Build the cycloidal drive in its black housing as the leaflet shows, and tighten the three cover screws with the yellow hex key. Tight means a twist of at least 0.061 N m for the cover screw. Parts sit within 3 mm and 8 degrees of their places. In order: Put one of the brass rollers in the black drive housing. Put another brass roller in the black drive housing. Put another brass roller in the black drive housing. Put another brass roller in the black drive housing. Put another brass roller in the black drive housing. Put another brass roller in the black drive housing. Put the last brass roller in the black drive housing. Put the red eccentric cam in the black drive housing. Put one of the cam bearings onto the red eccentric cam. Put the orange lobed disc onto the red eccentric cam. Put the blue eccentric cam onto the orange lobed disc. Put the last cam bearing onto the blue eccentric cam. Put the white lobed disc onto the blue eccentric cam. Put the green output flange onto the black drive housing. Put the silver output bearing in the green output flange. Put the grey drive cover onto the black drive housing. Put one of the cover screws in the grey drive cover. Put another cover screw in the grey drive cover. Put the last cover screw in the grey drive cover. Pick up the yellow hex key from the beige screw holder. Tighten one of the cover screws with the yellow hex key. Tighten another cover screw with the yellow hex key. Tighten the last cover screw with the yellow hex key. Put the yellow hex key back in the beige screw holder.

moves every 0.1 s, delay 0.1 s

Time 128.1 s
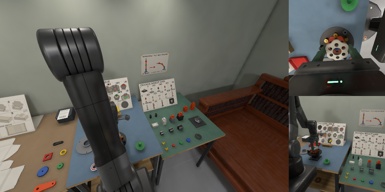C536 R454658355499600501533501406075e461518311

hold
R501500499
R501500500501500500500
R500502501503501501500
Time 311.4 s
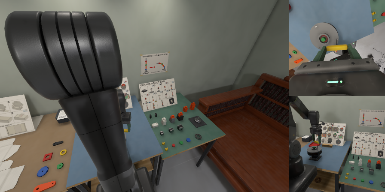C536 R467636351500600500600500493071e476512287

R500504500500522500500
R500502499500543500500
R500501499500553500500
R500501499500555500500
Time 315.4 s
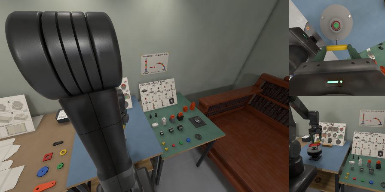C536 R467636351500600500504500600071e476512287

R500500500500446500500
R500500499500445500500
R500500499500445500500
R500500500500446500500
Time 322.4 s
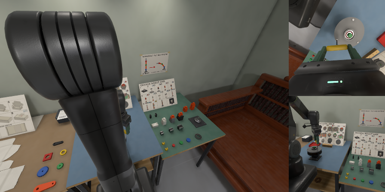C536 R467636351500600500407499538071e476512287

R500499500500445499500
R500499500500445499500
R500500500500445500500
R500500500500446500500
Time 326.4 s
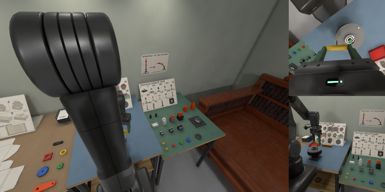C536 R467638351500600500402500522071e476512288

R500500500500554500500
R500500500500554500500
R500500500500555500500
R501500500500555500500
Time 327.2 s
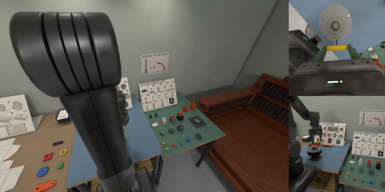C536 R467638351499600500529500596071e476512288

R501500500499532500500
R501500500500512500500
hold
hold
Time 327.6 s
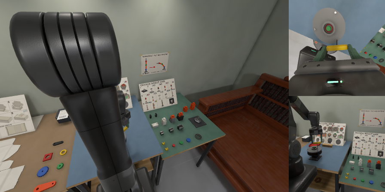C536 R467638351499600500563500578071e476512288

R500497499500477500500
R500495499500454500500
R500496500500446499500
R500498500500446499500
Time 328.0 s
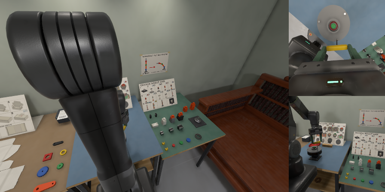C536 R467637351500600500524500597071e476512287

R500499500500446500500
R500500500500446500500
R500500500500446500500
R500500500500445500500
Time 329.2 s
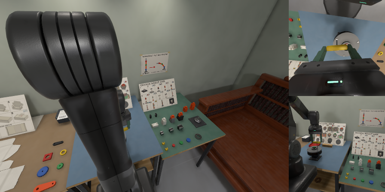C536 R467637351500600500420500440071e476512287

R501500500500445500500
R500499500500445500500
R500499500500445500500
R500500500500445500500
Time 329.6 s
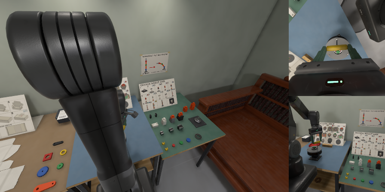C536 R467636351500600500489500401071e476512287

R500500500500446500500
R500500500501446500500
R500500500501445500500
R500499500500445500500
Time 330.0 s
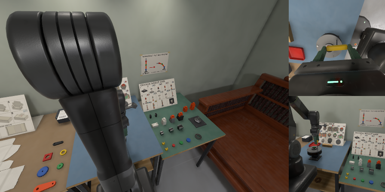C536 R467637351500600500565500424071e476512287

R499499500500445500500
R499500500500449500500
R500500500500468500500
hold
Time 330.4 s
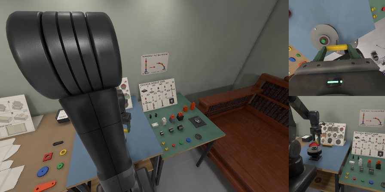C536 R467637351500600500599500490071e476512287

hold
R500500500500500500500
hold
hold
R500503500
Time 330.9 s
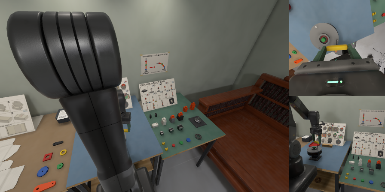C536 R467637351500600500600500494071e476512287

R500505499500504500500
R500504499500523500500
R500502499500540500500
R500501499500537500500
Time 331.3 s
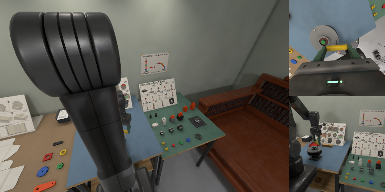C536 R467638351500600500596500471071e476512288

R500501500500526500500
R500501500500520501500
R500501500500518501500
R500501499500518500500
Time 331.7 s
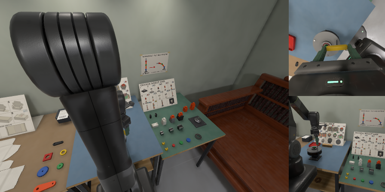C536 R467638351500600500577500437071e476512289

R500501500500518500500
R500501500500518500500
R500501500500518500500
R500501499500518500500
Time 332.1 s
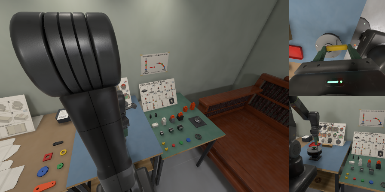C536 R467638351500600500558500418071e476512288

R500501499500518500500
R500501499500518500500
R500501500499521501500
R500501500499533501500
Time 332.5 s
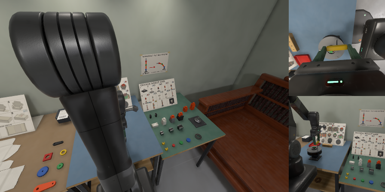C536 R467638351500600501533501406071e476512288

R500500499500547500500
R500500499500554500500
R500500499500552500500
R500500499499539500500
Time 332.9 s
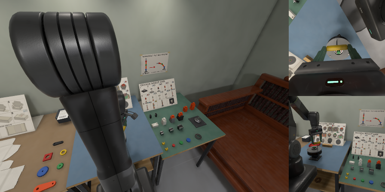C536 R467638351500600500465500406071e476512288

R500500499500525500500
R500500499500519500500
R500500500499518500500
R500500500499518500500
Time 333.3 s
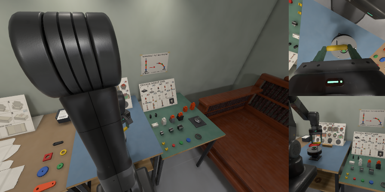C536 R467638351500600501432501427071e476512288

R500500499500521500500
R500500499500533500500
R500500500500546500500
R500500500499553500500
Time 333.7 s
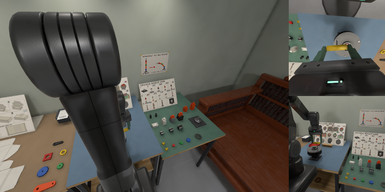C536 R467638351500600500408500462071e476512288

R500500500500552500500
R500500499500540500500
R500500499500526500500
R500500500500519500500
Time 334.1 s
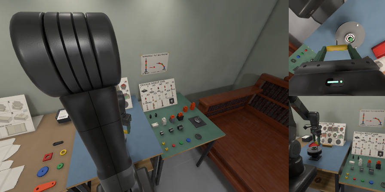C536 R467638351500600500404500527071e476512288

R500500500500518500500
R500500500500518500500
R500500500500521500500
R500500500500533500500
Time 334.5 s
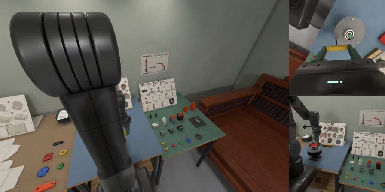C536 R467638351500600500415500553071e476512288

R500500500500544500500
R500500500500538500500
R501500500500526500500
R501500499500519500500
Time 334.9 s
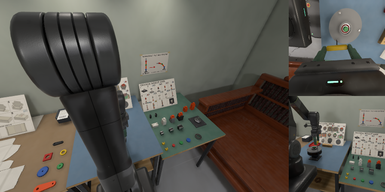C536 R467638351500600500454500589071e476512289

R500500499500518500500
R500500500500518499500
R500500500500520499500
R501500500500533500500
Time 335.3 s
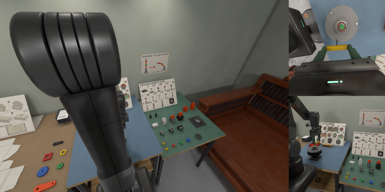C536 R467638351500600500481500598071e476512288

R501500500500547500500
R501500500500553500500
R500500500500550500500
R500500499500532500500
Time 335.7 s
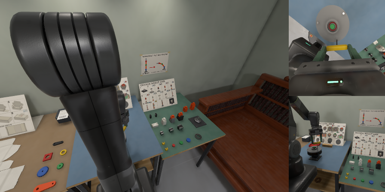C536 R467638351499600500547500588071e476512288

hold
hold
hold
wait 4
R500497499499478499500
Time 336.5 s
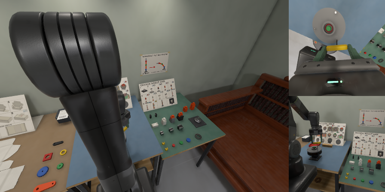C536 R467638351499600501562500578071e476512288

R500495499499455499500
R500496499500446500500
R500498500500446501500
R500499500500446500500
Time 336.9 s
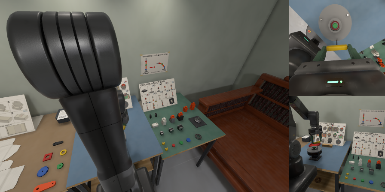C536 R467637351500600500514500599071e476512287

R500500500500446500500
R500500500500445500500
R500500500500445500500
R500500500500446500500
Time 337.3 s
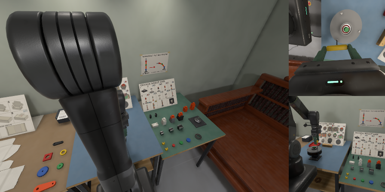C536 R467637351500600500438500578071e476512287

R500500499500446500500
R500500500500445500500
R500499500500445500500
R500499500500446500500
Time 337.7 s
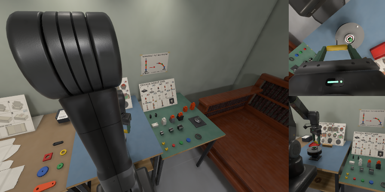C536 R467637351500600500400500508071e476512287

R500500500501446500500
R500500500501445500500
R500500500500445500500
R500500500500445500500
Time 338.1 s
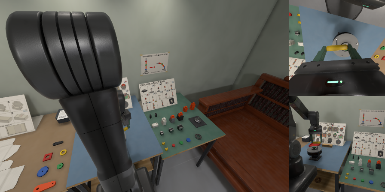C536 R467637351500600500426500432071e476512287

R500500500500446500500
R501499500500446499500
R500499500501445500500
R500500500500445500500
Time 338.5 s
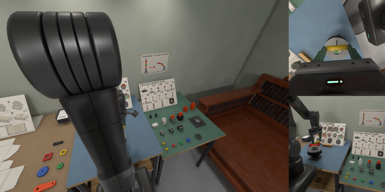C536 R467637351500600500499500400071e476512287

R500500500500445500500
R500500500500445500500
R500499500500446500500
R500499500500446500500
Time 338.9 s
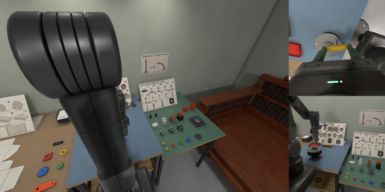C536 R467637351500600500573500431071e476512287

R500500500500449500500
R500500500500468500500
hold
R500500500500498501500
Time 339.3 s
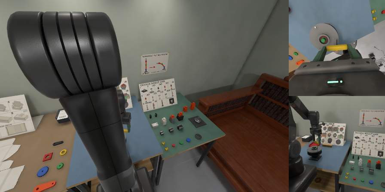C536 R467637351500600500600500492071e476512288

hold
hold
hold
R500501500
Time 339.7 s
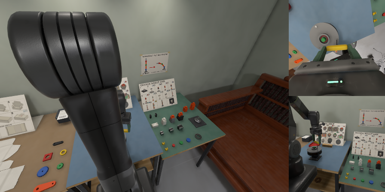C536 R467637351499600500600501494071e476512288

R501503500
R501505500500503499500
R500503500500519499500
R500501499500537500500
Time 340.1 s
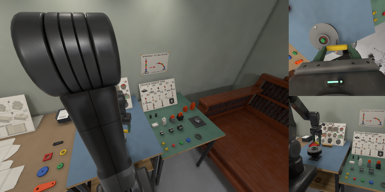C536 R467638351500600500599500489071e476512289

R500501499500546500500
R500501499500547500500
R500501499500547500500
R500501499500548500500
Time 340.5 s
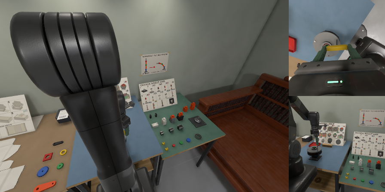C536 R467638351500600500571500430071e476512289

R500501499500548501500
R500500499500548501500
R500500499500548501500
R500500499500548500500
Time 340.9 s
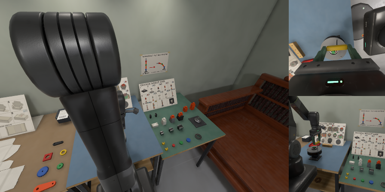C536 R467638351500600501509501400071e476512288

R500500499500549501500
R500500499500546501500
R500500499500530500500
hold
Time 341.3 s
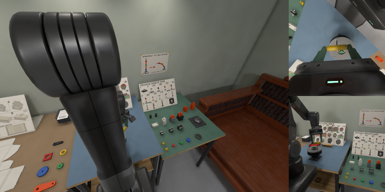C536 R467638351500600500447500415071e476512288

R500500500500498500500
hold
hold
hold
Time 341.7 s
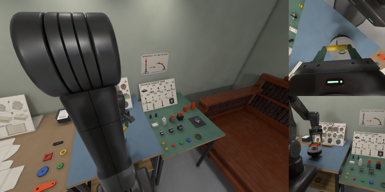C536 R467638351500600500447500415071e476512289

hold
R500500499500513500500
R500500499500525500500
R500500499500531500500
R500500499500531500500
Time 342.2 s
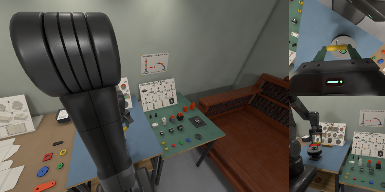C536 R467638351500600500434500425071e476512288

R500500500500494500500
R500500499500482500500
hold
hold
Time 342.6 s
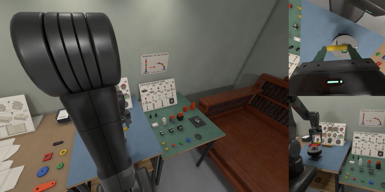C536 R467638351500600500430500429071e476512288

hold
R500500500500512500500
R500500500500525500500
R500500500500530500500
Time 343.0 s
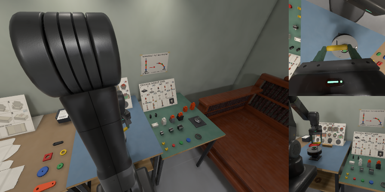C536 R467638351500600500425501434071e476512288

R500500500500529500500
R500500500500499500500
hold
hold
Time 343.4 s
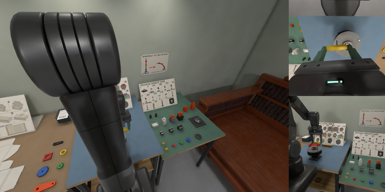C536 R467638351500600500412500453071e476512289

hold
hold
R500500500500512500500
R500500500500525500500
R500500500500530500500
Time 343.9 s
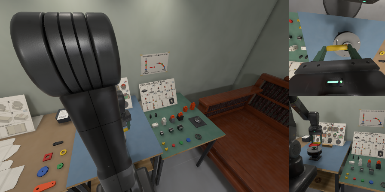C536 R467638351500600500411500455071e476512289

R500500500500530500500
R500500500500491500500
hold
hold
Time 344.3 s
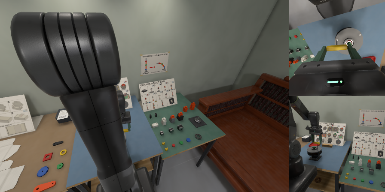C536 R467638351500600500404500472071e476512289

hold
hold
R500500499500512500500
R500500499500525500500
R500500499500530500500
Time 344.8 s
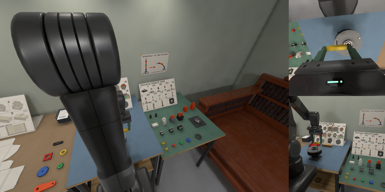C536 R467638351500600500404500472071e476512289

R500500500500528500500
R500500500500497500500
hold
hold
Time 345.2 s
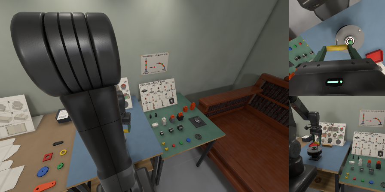C536 R467638351500600500400500494071e476512289

hold
hold
R500500499500512500500
R500500499500525500500
R499500500500530500500
